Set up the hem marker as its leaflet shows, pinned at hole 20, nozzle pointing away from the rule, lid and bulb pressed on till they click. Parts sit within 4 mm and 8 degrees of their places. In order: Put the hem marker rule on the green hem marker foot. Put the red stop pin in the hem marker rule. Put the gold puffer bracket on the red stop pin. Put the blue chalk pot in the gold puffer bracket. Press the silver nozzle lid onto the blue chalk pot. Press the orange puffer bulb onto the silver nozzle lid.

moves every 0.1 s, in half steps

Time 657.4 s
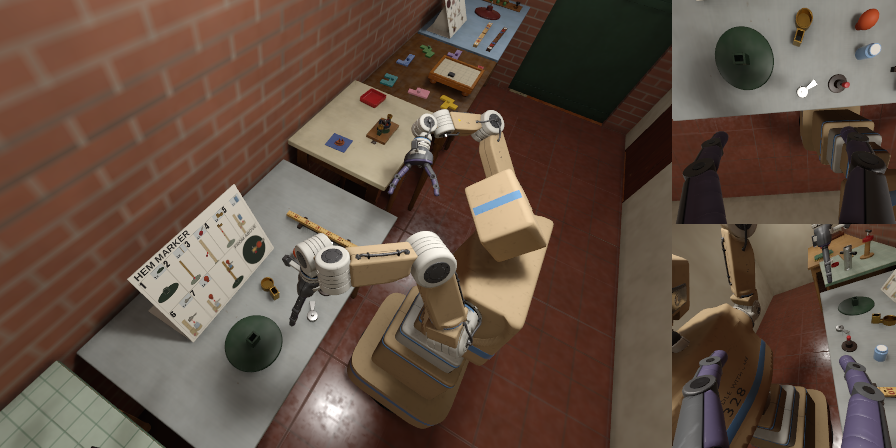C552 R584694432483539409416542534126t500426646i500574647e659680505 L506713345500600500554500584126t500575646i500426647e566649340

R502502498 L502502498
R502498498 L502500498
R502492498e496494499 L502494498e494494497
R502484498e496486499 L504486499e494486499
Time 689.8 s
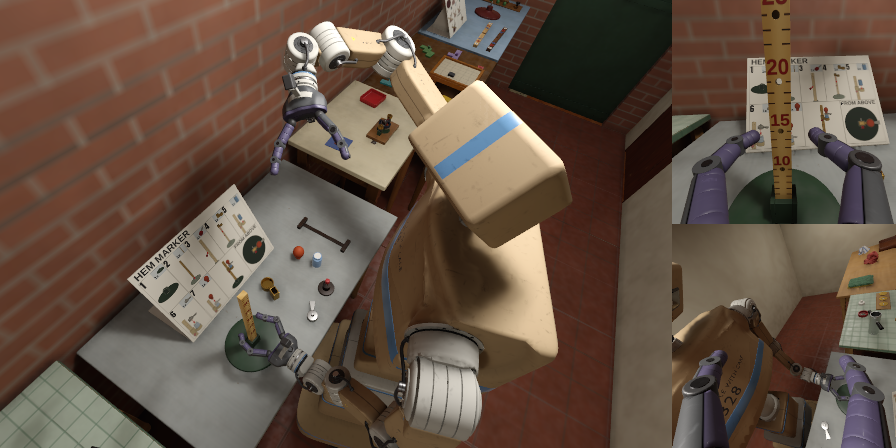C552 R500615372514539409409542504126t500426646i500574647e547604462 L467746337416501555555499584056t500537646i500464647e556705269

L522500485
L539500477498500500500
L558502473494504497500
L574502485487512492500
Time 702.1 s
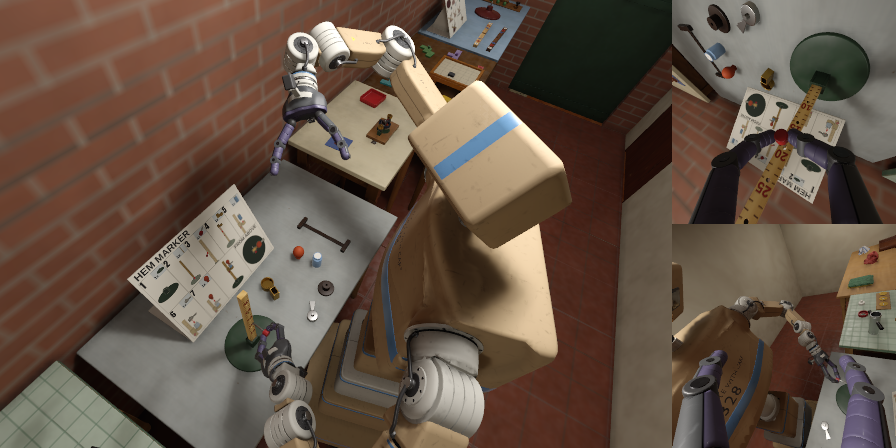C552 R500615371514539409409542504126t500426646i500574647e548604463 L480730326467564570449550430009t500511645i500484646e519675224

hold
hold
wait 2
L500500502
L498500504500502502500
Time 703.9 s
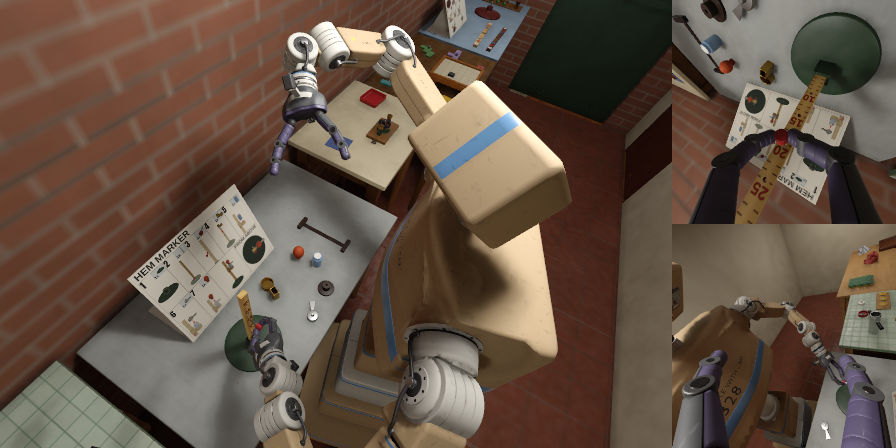C552 R500615371514539409409542504126t500426646i500574647e548604463 L474730330467563571448550431009t500511645i500484646e516676228

L493502507
L493502505
L493500505
L493500505
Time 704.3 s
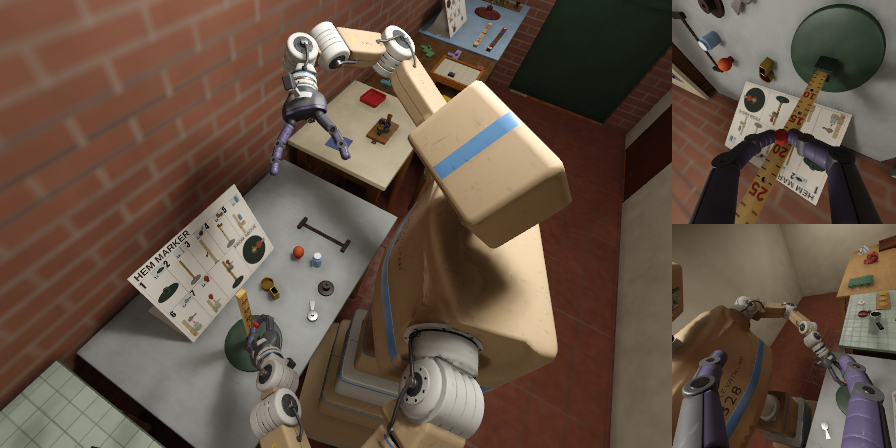C552 R500615371514539409409542504126t500426646i500574647e548604463 L472730331467563571448550431009t500511645i500484646e514677229

L491502507
L493502507
L493500507
L493500505
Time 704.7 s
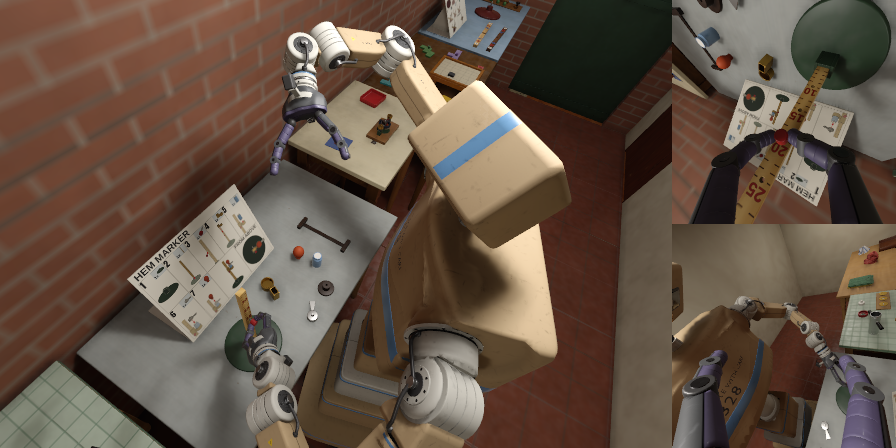C552 R500615371514539409409542504126t500426646i500574647e548604463 L470730333467563571448550431010t500511645i500485646e513677231

hold
hold
hold
Lt500493497i500512495
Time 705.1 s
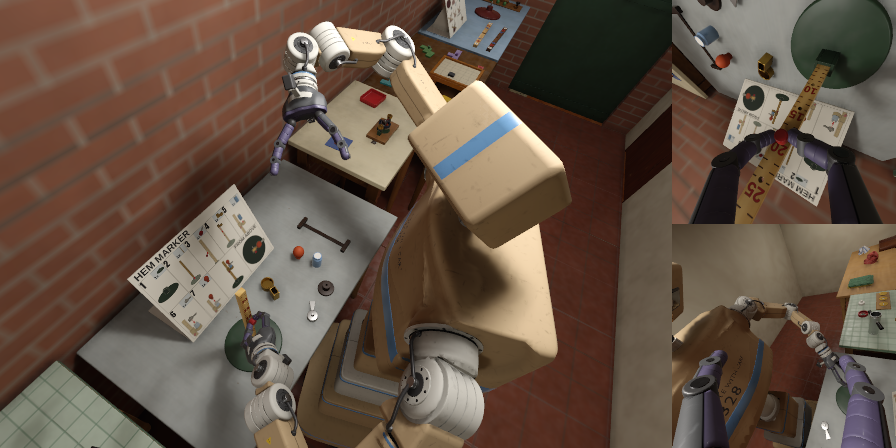C552 R500615371514539409409542504126t500426646i500574647e548604463 L469730333467563570448550431010t500511645i500485646e513677232

Lt500499500i500501500
Lt500502500i500498500
Lt500504500i500496500
Lt500513500i500490500
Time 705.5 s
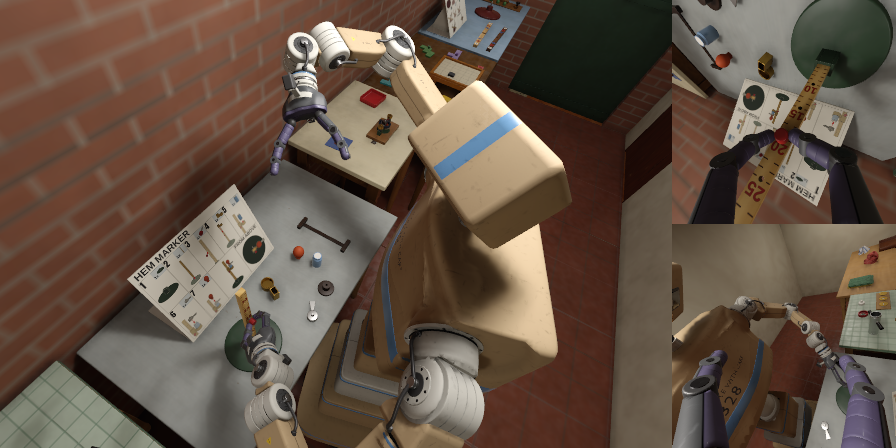C552 R500615371514539409409542504126t500426646i500574647e548604463 L469730333467563571448550431015t500514646i500482646e513677232

Lt500518500i500486500
Lt500512500i500491500
Li500496500
hold
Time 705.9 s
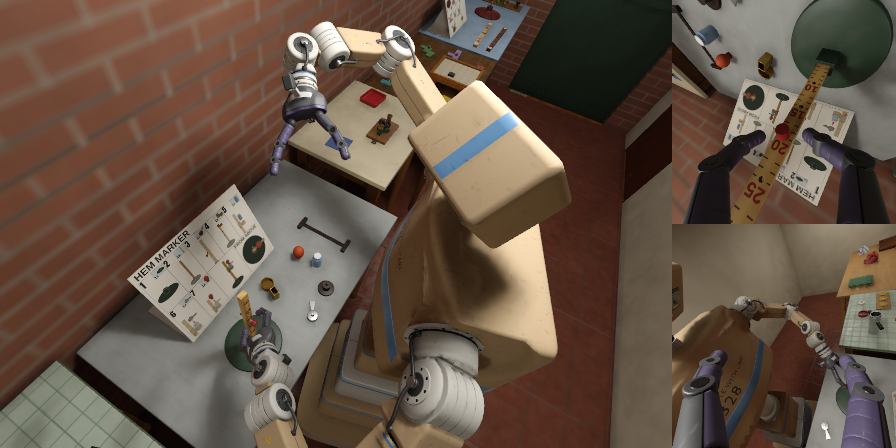C552 R500615371514539409409542504126t500426646i500574647e548604463 L469730333467563571448550431042t500529646i500471646e513677232

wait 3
L505496493
L510486481
L514472468500500502500
L518458456499500504500
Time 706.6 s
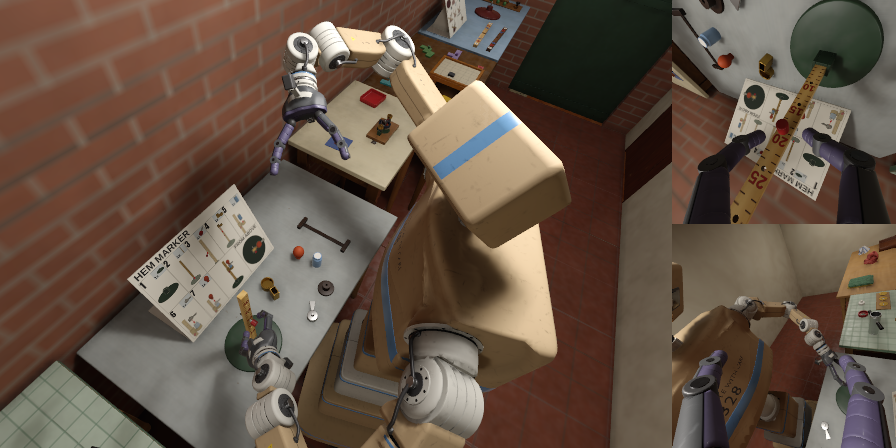C552 R500615371514539409409542504126t500426646i500574647e548604463 L471726329467563570448550431042t500529646i500471646e514674227

L509444449501500508500
L487430444502500512500
L469422446502500516500
L456420452501500520500
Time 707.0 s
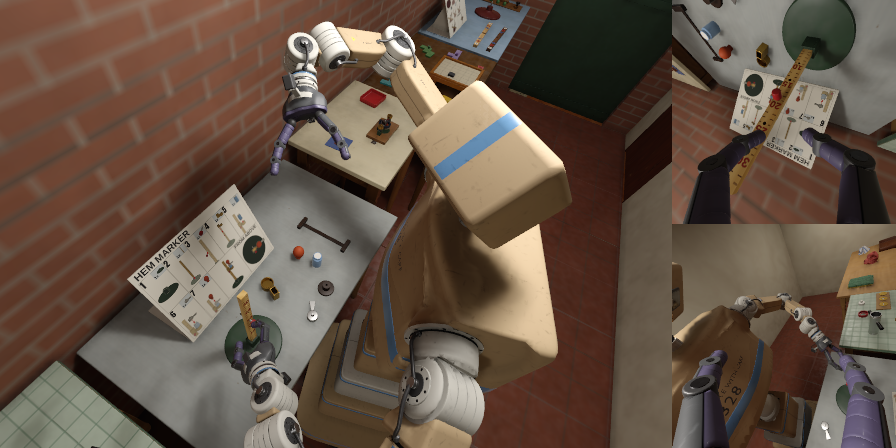C552 R500615371514539409409542504126t500426646i500574647e548604463 L468712318461559571444545431042t500529646i500471646e517663217

L447420455501500522500
L445422459501500520500
L443422460501500520500
L441420460501500520500
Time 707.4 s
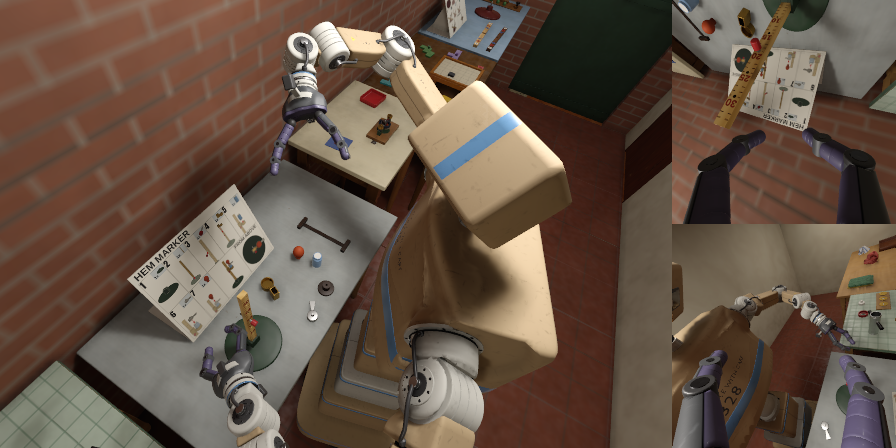C552 R500615371514539409409542504126t500426646i500574647e547604463 L456694309452552571437537431042t500529646i500471646e518652211

L446428463502500518500
L454438468502500516500
L467454476500500512500
L476466483501500508500
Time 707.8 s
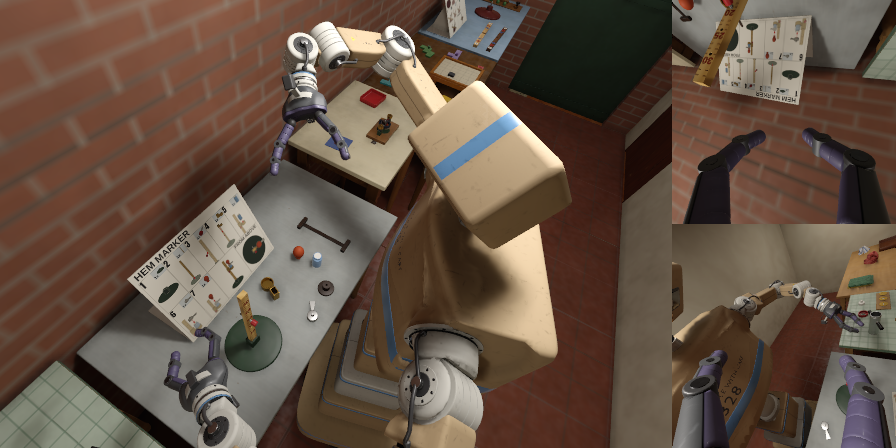C552 R500615371514539409409542504126t500426646i500574647e548604463 L445680302447546571433530432042t500529646i500471646e519646209

L485478490
L495490495
hold
hold
hold
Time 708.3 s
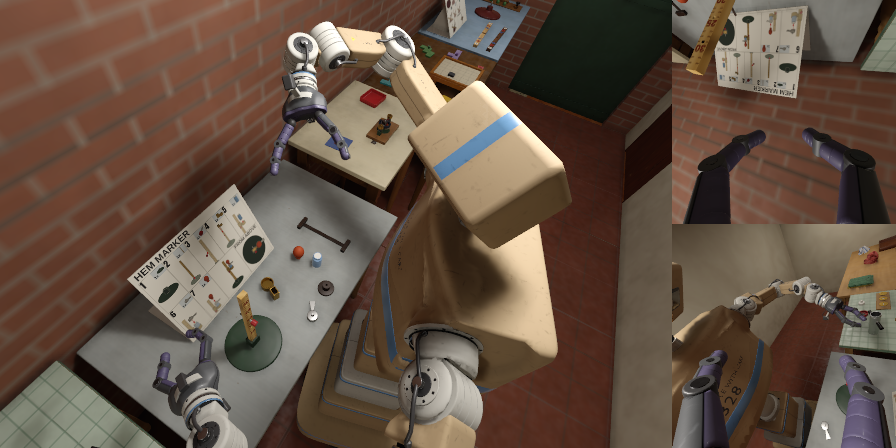C552 R500615371514539409409542504126t500426646i500574647e548604463 L443677300446545572433529432042t500529646i500471646e519645209

R504504501 L504506501
R504514501e496512498 L504516501e498514502
R504528501e496528498 L502528500e498532502
R502542500e496540498 L502540500e498548504
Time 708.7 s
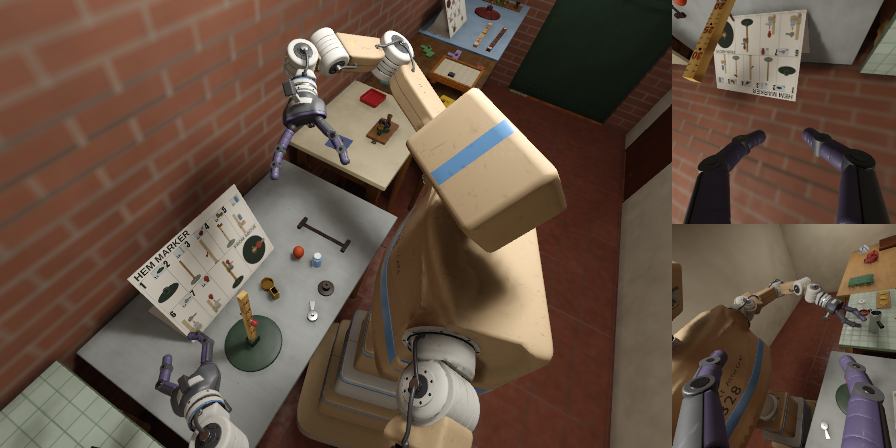C552 R500619371514539409409542504126t500426646i500574647e547607463 L443681300446545572433529432042t500529646i500471646e519649209

R502550500e496544499 L502550500e498554504
R504556501e496548499 L504554501e498554504
R504552501e496546499 L504550501500500502500e498552504
R504542501e496542498 L504542501e498548504
